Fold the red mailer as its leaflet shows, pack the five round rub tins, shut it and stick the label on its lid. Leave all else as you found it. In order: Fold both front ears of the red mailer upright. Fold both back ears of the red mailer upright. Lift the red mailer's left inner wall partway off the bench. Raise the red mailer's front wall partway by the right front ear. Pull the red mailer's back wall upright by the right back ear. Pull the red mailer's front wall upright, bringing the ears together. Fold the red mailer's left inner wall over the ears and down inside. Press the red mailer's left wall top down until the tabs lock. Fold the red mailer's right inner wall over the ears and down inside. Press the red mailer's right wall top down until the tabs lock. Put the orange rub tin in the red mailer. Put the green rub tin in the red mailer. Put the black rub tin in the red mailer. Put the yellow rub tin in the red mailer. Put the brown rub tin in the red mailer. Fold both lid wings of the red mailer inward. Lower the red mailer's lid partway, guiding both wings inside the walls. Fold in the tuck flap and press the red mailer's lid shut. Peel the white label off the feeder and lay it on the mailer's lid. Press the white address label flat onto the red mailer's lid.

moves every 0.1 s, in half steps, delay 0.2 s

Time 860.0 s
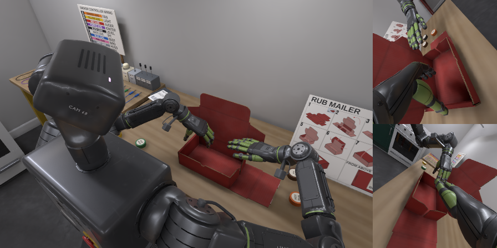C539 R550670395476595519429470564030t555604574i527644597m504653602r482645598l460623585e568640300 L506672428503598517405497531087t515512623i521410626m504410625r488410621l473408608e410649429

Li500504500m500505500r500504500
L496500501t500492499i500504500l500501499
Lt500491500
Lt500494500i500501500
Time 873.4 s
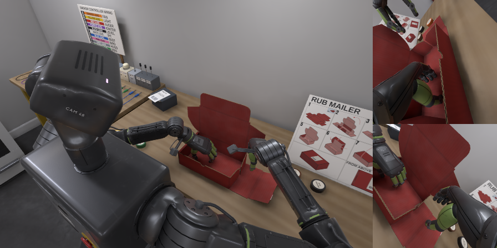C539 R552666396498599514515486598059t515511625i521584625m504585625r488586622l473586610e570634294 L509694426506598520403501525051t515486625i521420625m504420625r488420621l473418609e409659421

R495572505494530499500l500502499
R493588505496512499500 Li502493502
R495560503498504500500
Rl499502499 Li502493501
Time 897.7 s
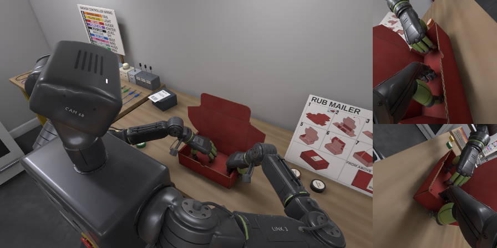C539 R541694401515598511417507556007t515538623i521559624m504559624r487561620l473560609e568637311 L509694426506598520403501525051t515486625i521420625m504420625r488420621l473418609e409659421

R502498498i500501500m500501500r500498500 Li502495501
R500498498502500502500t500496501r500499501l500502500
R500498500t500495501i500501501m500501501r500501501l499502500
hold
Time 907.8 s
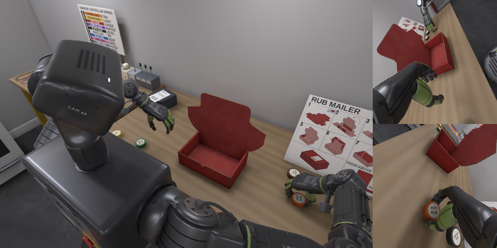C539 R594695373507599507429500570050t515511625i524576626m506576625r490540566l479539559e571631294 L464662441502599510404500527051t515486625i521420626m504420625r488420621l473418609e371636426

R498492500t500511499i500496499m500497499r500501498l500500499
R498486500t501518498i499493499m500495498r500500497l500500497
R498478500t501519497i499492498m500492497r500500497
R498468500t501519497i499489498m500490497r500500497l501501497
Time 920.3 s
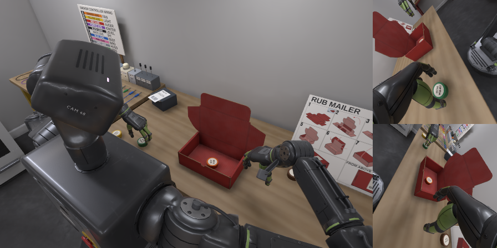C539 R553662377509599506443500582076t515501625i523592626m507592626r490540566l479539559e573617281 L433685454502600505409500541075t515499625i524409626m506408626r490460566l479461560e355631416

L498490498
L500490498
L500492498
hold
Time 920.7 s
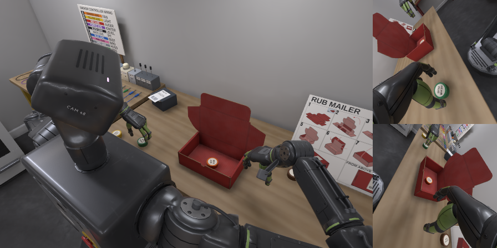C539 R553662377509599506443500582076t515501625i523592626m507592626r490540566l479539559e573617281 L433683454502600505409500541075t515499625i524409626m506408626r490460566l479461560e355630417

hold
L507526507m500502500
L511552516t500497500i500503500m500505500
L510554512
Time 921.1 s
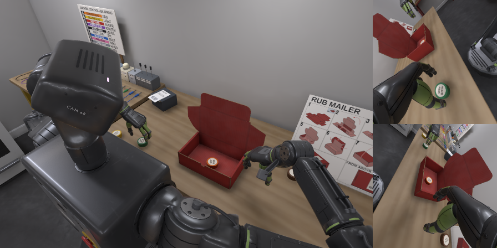C539 R553662377509599506443500582076t515501625i523592626m507592626r490540566l479539559e573617281 L433682454502600505409500541075t515499625i524409626m506408626r490460566l479461560e355629417

L503540505m500505500
L498524498t500497500i500503500m500505500
L497512495m500505500
L498502498t500497500i500503500m500505500
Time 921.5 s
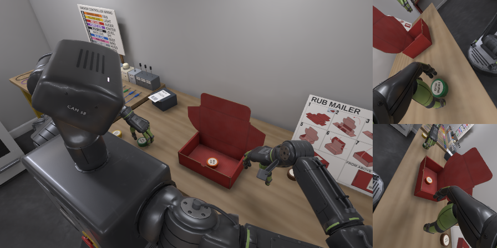C539 R553662377509599506443500582076t515501625i523592626m507592626r490540566l479539559e573617281 L435692457502600504409500541069t515496625i524411626m506413626r490460566l479461560e359637417

Lt500497500i500503500m500505500
Lt500497500i500503500m500506500
Lt500497500i500503500m500506500
Lt500497500i500504500m500506500
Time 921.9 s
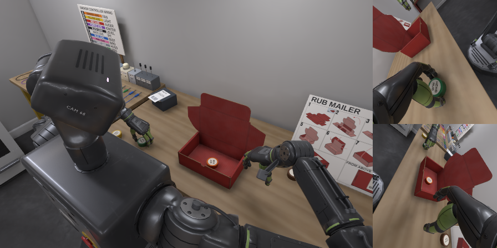C539 R553662377509599506443500582076t515501625i523592626m507592626r490540566l479539559e573617281 L435695457502600505409500541060t515493625i524415626m506420626r490460566l479461560e359637417

L498496498t500496500i500504500m500506500
L498494498i500505500m500501500
L500492498t500501499i500506499m500500499
Li500506499
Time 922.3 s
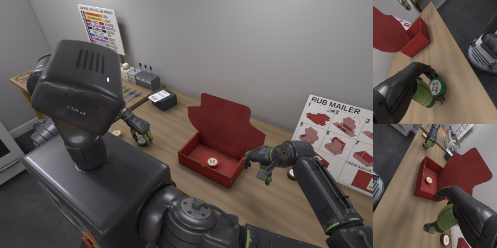C539 R553662377509599506443500582076t515501625i523592626m507592626r490540566l479539559e573617281 L435695457502600505409500541053t515490625i524419626m506426626r490460566l479461560e359637417

Li500505500
L498498500i500504500
Li500504500
L498490498t500493501i500501500m500502500
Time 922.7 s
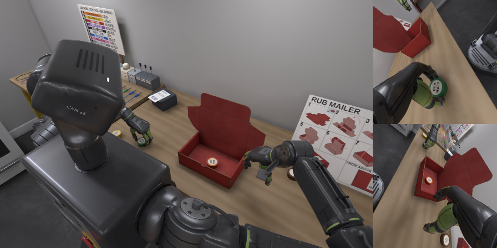C539 R553662377509599506443500582076t515501625i523592626m507592626r490540566l479539559e573617281 L435694457502600505409500541050t516491624i524426625m506426625r490460566l479461560e359637417

L500482498t500486500i499503499m500505499r500500498l500500498
L500468498t501480498i499507498m500507498r500500497
L500462498t501482498i499509498m500508498r500500497l501500497
L500472498t501481497i499511498m500510497r500500497
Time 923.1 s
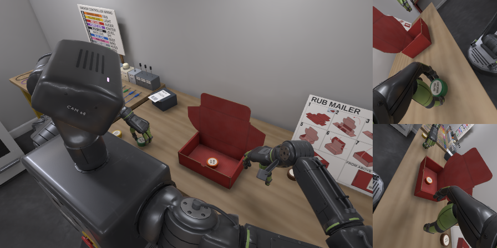C539 R553662377509599506443500582076t515501625i523592626m507592626r490540566l479539559e573617281 L435692457502600505409500541047t515489625i524427625m506427625r490460565l479461559e359636417

Lr500500497l501500498
Lr500500497l500500498
Li499510498r500500497l500500498
hold
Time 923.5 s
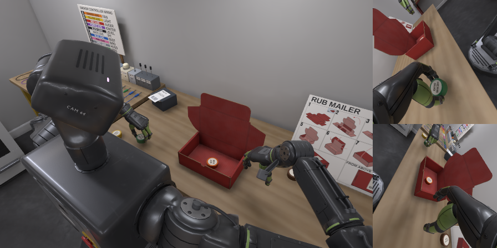C539 R553662377509599506443500582076t515501625i523592626m507592626r490540566l479539559e573617281 L435687457502600505409500541045t515488624i524428625m506428625r490460562l479460556e358634417

Lr500499497l500499498
L498504498
L498516498
L498524498r499499499l500499498
L498526500
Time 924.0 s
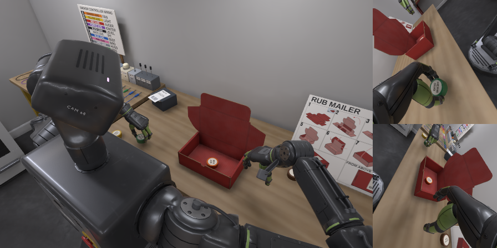C539 R553662377509599506443500582076t515501625i523592626m507592626r490540566l479539559e573617281 L435687457502600505409500541045t515488624i524428625m506428625r491459557l479460553e358634417

L500520500
L500510498r500498499
hold
hold
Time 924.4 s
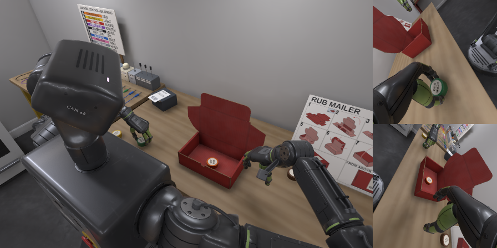C539 R553662377509599506443500582076t515501625i523592626m507592626r490540566l479539559e573617281 L435693457502600505409500541045t515488624i524428625m506428625r490459557l478459551e359637417

hold
hold
hold
L498498500
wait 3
Lt501490499i499505499m500504499
Lt499500500i500501500m500501500
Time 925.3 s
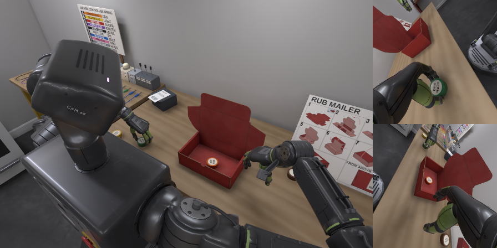C539 R553662377509599506443500582076t515501625i523592626m507592626r490540566l479539559e573617281 L435693457502600505409500541045t515488624i524428625m506428625r490457556l478459551e359637417

Lt500502500i500498500m500498500
Lt500504500i500496500m500496500
Lt500509500i500485500m500486500r500501502l500501501
Lt500512500i500482500m500482500r500503503l501503503
Lt500505500m500487500r500502506l501502505
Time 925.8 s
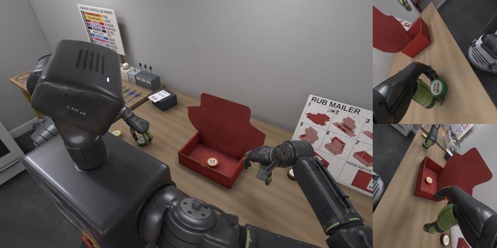C539 R553662377509599506443500582076t515501625i523592626m507592626r490540566l479539559e573617281 L435693457502600505409500541053t515492624i524424625m506424625r490457556l478459551e359637417

Lr500501504
Lt500498500l500500502
Lr500500502l500500502
hold
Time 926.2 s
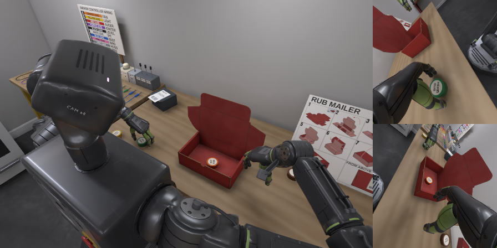C539 R553662377509599506443500582076t515501625i523592626m507592626r490540566l479539559e573617281 L435693457502600505409500541076t515500624i524408625m506409625r490460561l479461556e359637417

Lr500500502l500500502
L498490498r500500502
L498482498r500500502l501500502
L500476498r500500502
L500474498l500500501
L500474498
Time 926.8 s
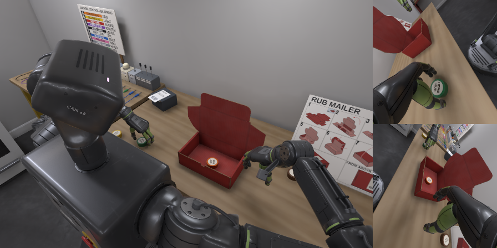C539 R553662377509599506443500582076t515501625i523592626m507592626r490540566l479539559e573617281 L435692457502600505409500541075t515499624i524408625m506409625r490460565l479461559e359636417

L498474498
L498474498
L500474498
L500478500
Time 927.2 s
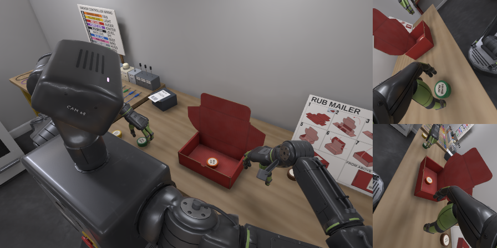C539 R553662377509599506443500582076t515501625i523592626m507592626r490540566l479539559e573617281 L435687457502600505409500541075t515499624i524408625m506409625r490460566l478461560e358634417

hold
hold
hold
L500526500t500495500i500505500m500505500
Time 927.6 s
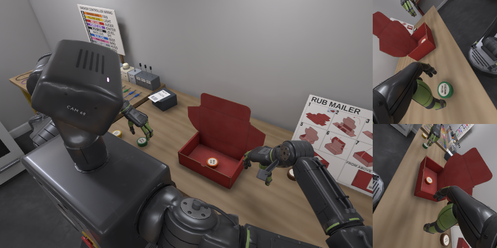C539 R553662377509599506443500582076t515501625i523592626m507592626r490540566l479539559e573617281 L435683457502600505409500541075t515499624i524408625m506409625r490460566l478461560e358632418

L501554504
L502558502t500495500i500505500m500505500
L500542500t500495500i500505500m500505500
L498524498i500505500m500505500
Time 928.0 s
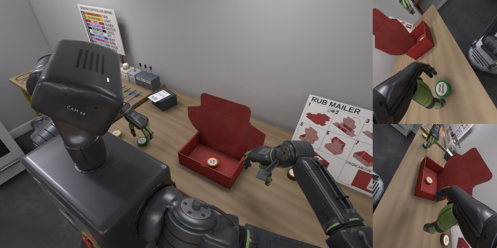C539 R553662377509599506443500582076t515501625i523592626m507592626r490540566l479539559e573617281 L435688457502600505409500541068t515495624i524412625m506412625r490460566l478461560e359635417

L498510498t500496500i500505500m500505500
Lt500496500i500505500m500505500
Lt500496500i500505500m500505500
Lt500496500i500505500m500505500
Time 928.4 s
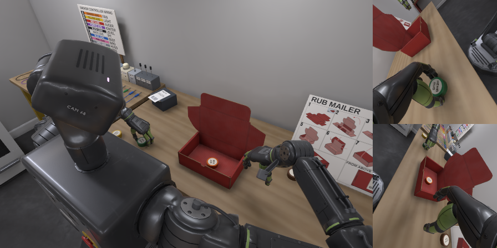C539 R553662377509599506443500582076t515501625i523592626m507592626r490540566l479539559e573617281 L435695458502600505409500541057t515490624i524418625m506418625r490460566l478461560e360638417

Lt500496500i500505500m500505500
Lt500496500i500505500m500505500
L498498498t500501500i500505500m500499500
L498496498t500495500i499502500m500502500
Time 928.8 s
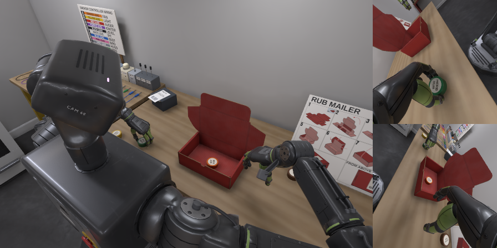C539 R553662377509599506443500582076t515501625i523592626m507592626r490540566l479539559e573617281 L435695458503600505409500541048t515486624i524422625m506424625r490460566l478461560e360638417

L498494500t500488499i499504500m500505499r500500498l501499498
Lt501481497i499507499m500508498r500500497
Lt501482497r500500497l501500497
Lt501481497i499510498m500510497r500500497l501500497
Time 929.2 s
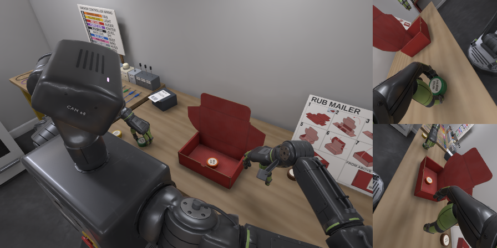C539 R553662377509599506443500582076t515501625i523592626m507592626r490540566l479539559e573617281 L435695458502600505409500541046t515485625i524423626m506425626r490460565l479461559e360638417

Lm500511497r500500497
Lr500500497l500500498
Lr500500497l500500498
L500498498
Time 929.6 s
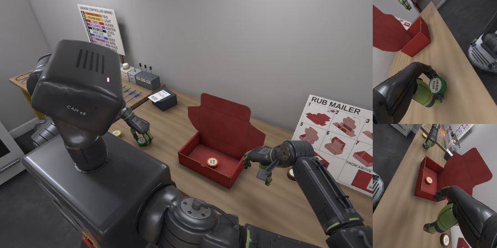C539 R553662377509599506443500582076t515501625i523592626m507592626r490540566l479539559e573617281 L435695458502600505409500541045t515485624i524424625m506425625r490460561l479460555e360638417

L500496498r500499497l500499498
L500490498
L500480498
L500468498r499499499l500499499
L498462498
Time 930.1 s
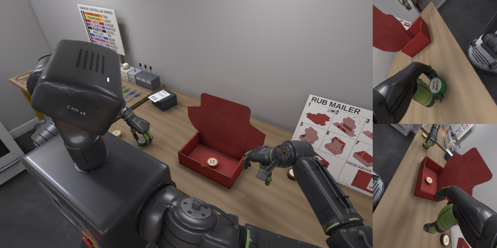C539 R553662377509599506443500582076t515501625i523592626m507592626r490540566l479539559e573617281 L435694458502600505409500541045t515485625i524424625m507426625r490459558l479460553e360638417

L498472498
Lr500498499l500499499
hold
hold
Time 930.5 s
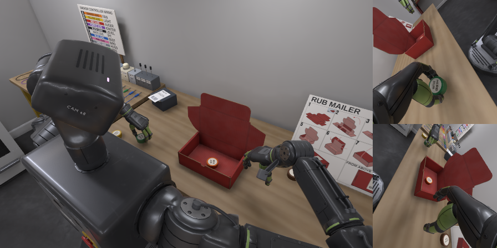C539 R553662377509599506443500582076t515501625i523592626m507592626r490540566l479539559e573617281 L435688458502600505409500541045t515485625i524424625m507426625r490458557l478459552e359635417

L498510500
L498522498
L500528498
L500526498
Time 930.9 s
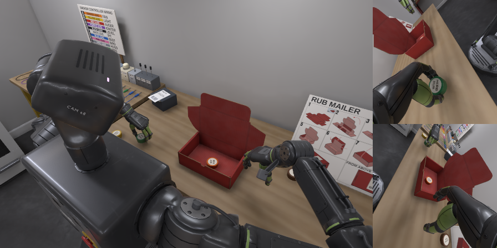C539 R553662377509599506443500582076t515501625i523592626m507592626r490540566l479539559e573617281 L435689458502600505409500541045t515485625i524424625m507426625r490457556l478458551e359636417

L498514498
hold
hold
L500498498
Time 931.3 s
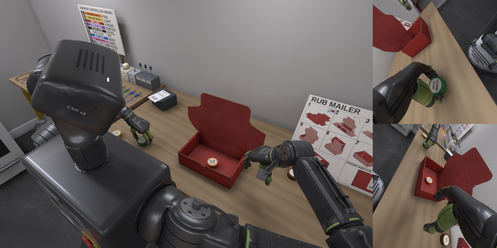C539 R553662377509599506443500582076t515501625i523592626m507592626r490540566l479539559e573617281 L435694458502600505409500541045t515485625i524424625m507426625r490457556l478458551e360638417

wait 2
Lt501490499i500505499m500505499
Lt500501500i500501500m500501500
L498496498t500502500i500498500m500498500
Lt500503500i500496500m500496500
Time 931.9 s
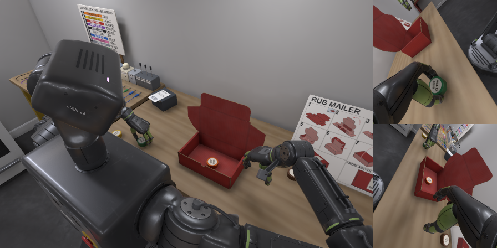C539 R553662377509599506443500582076t515501625i523592626m507592626r490540566l479539559e573617281 L435694458502600505409500541046t515485625i524424625m507425625r490457556l478458551e360638417

Lt500508500i500489500m500487500r500501502l500501501
Lt500513500i500486500m500484500r500504504l501503503
Lt500509500m500489500r500501505l501502506
Lr500501503l500500504
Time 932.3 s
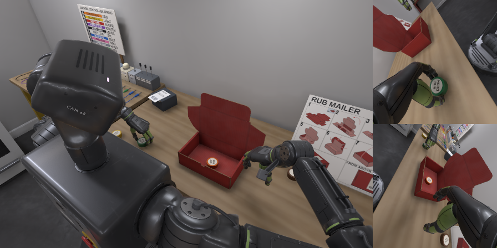C539 R553662377509599506443500582076t515501625i523592626m507592626r490540566l479539559e573617281 L435694457502600505409500541062t515492625i524415626m507416626r490457557l478459551e360638417

Lr500499504l500500503
Lt500499500
Lr500500503l500500502
hold
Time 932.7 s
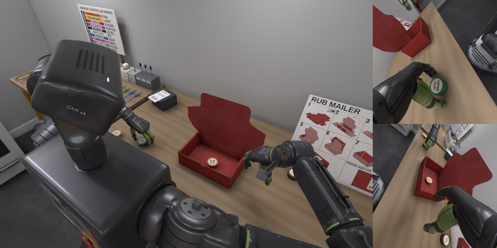C539 R553662377509599506443500582076t515501625i523592626m507592626r490540566l479539559e573617281 L435694457502600505409500541076t515499625i524408625m507409626r490459562l478460557e360638417

L500492498r500500502l500500502
L500482498r500501501
L500474500r500501501e495484505
L498472500l501501500
L498474498l501501500
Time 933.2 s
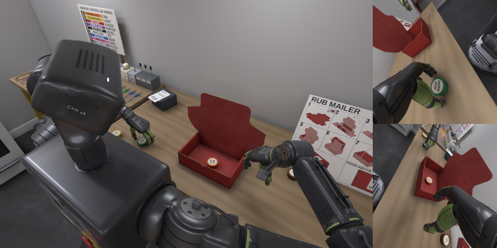C539 R553662377509599506443500582076t515501625i523592626m507592626r490540566l479539559e573617281 L435692457502600505409500541075t515498625i524408625m507409626r490459565l478460559e360637417

L500474498
L500474498
L498474498
L498480498
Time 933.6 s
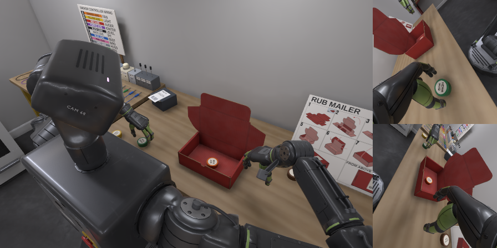C539 R553662377509599506443500582076t515501625i523592626m507592626r490540566l479539559e573617281 L435687457502600505409500541075t515498625i524408625m507409626r490460566l479461559e359634418

L500488498
hold
hold
hold
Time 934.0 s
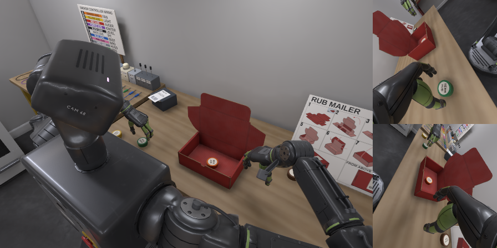C539 R553662377509599506443500582076t515501625i523592626m507592626r490540566l479539559e573617281 L435683457502600505409500541075t515498625i524408625m507409626r490460566l479461559e358633418

L497522493t500497500i499505500m500505500
L498544489
L498550491t500497500i500505500m500505500
L499538496t500497500i500505500m500505500
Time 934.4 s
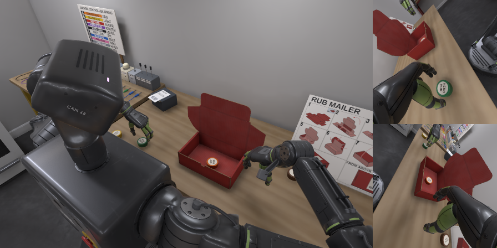C539 R553662377509599506443500582076t515501625i523592626m507592626r490540566l479539559e573617281 L435687457502600505409500541071t515497625i524411625m507411626r490460566l479461559e358633418

L498524498t500497500i500505500m500505500
L500510498t500497500i500505500m500505500
L500502500t500497500i500505500m500505500
Lt500496500i500505500m500506500
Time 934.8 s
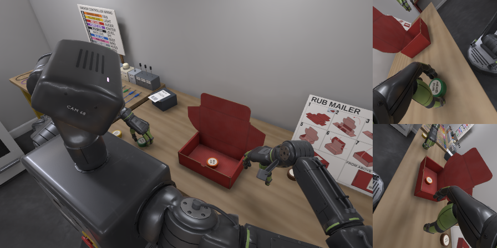C539 R553662377509599506443500582076t515501625i523592626m507592626r490540566l479539559e573617281 L435694456502600505409500541061t515493625i523417625m507418626r490460566l479461559e359637417

Lt500496500i500505500m500506500
Lt500496500i500505500m500506500
L498496498t500496500i500505500m500506500
Lt500501500i500505500m500501499
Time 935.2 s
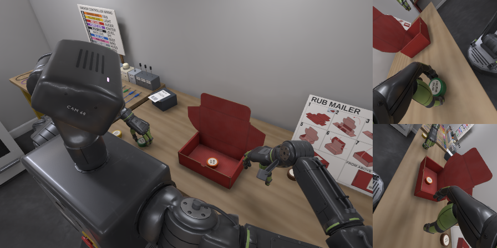C539 R553662377509599506443500582076t515501625i523592626m507592626r490540566l479539559e573617281 L435694456502600505409500541051t515489625i524423625m507425626r490460566l479461559e359637417

L498496498i500505500
L500494498t500495500i500501500m500504499
Lt500487499i500503499m500507499r500500498l500499498
L500494500t501480498i499506499m499509498r500500497l501500497
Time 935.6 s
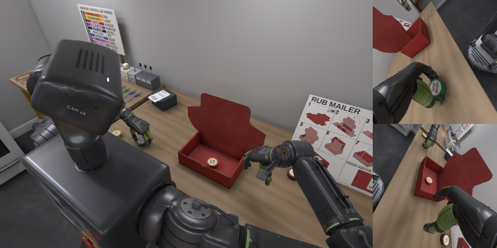C539 R553662377509599506443500582076t515501625i523592626m507592626r490540566l479539559e573617281 L435694456502600505409500541049t515491625i524428626m507426625r490460566l479461559e359637416

L498488500t501480497i499507498m499510497r500500497l501500497
L498480498t501480497i499509498m500512497r500500497l501500498
L500468498r500500497l500500498
L500462498r500500497l500500498
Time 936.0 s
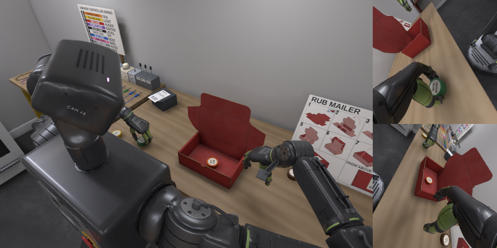C539 R553662377509599506443500582076t515501625i523592626m507592626r490540566l479539559e573617281 L435692456502600505409500541046t516488625i524427625m506427626r490460563l479461556e359636417

L500472498r500500497l500500498
hold
Lr500499498l500499498
hold
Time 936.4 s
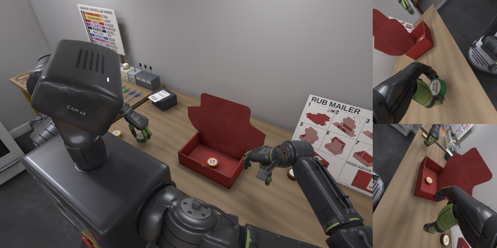C539 R553662377509599506443500582076t515501625i523592626m507592626r490540566l479539559e573617281 L435687456502600505409500541046t516488624i524428625m507427626r490460559l479461554e358634417

L500492498
L507460493500502500500r499499499l500499499
L519426487
L539418477500502500500
L559432466500504500500m499512496r500499499l500499499
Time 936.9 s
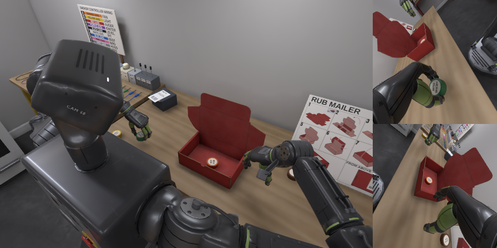C539 R552662377509599506443500582076t515501625i523592626m507592626r490540566l479539559e573617281 L436681456502600505409500542046t516488624i524428625m507427626r490459557l478459552e358633418

L575454457500506500500
L584472453500508500500
L589484449500508500500
L591492448500506500500
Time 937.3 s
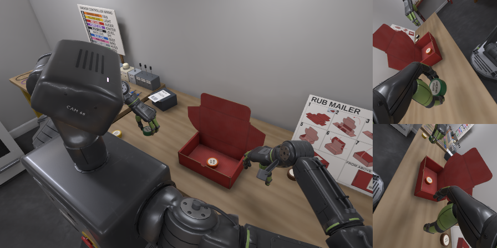C539 R553662377509599506443500582076t515501625i523592626m507592626r490540566l479539559e573617281 L449669448502600505411500545045t516488624i524428625m506428626r490458556l478458551e364634422

L589496447500506500500
L589498447500508498500
L589498447500508498500
L589498449500506498500
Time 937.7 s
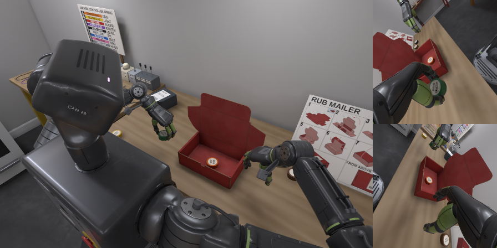C539 R553662377509599506443500582076t515501625i523592626m507592626r490540566l479539559e573617281 L469668437502600505413499550045t516488624i524428625m506428626r490458556l478458551e379641427

L589498449500506500500
L587500449500506500500
L578516453500506498500
L564536463500506498500
